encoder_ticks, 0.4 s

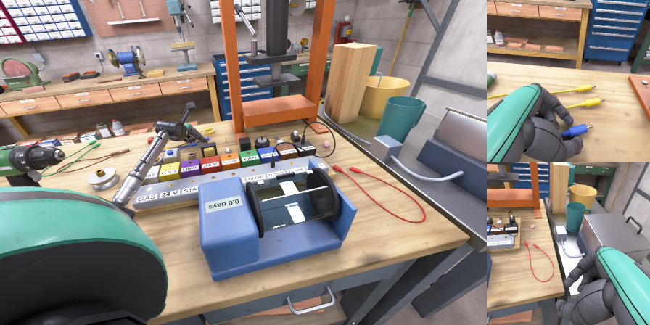R joints 136 73 -102 103 121 -67 25, 476 -220 294, -14 46 -87, 96 30 0, 10, tips 15 29 124, 15 65 125, 6 44 74, -10 40 66, -21 39 60. L joints 22 50 16 71 35 -49 60, 570 665 14, 62 -19 -77, -34 -94 -4, 10, tips 16 -29 124, 15 -65 126, 7 -43 74, -10 -40 66, -22 -39 60. Torso joints 246. Base. Head 38 31. Camera 124 55 413, 60 53 -59, 61 -79 -8
3591,2876,884,3223,3420,1281,2333,10,15,29,124,15,65,125,6,44,74,-10,40,66,-21,39,60,2300,2621,2227,2852,2449,1490,2728,10,16,-29,124,15,-65,126,7,-43,74,-10,-40,66,-22,-39,60,246,0,0,2048,2483,2402

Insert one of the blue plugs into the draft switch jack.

3591,2875,884,3222,3420,1281,2333,10,15,29,124,15,65,125,6,43,75,-10,40,66,-21,39,60,2301,2619,2225,2849,2449,1492,2727,3,15,-33,124,16,-59,126,6,-43,74,-10,-40,66,-21,-39,59,246,0,0,2048,2482,2402
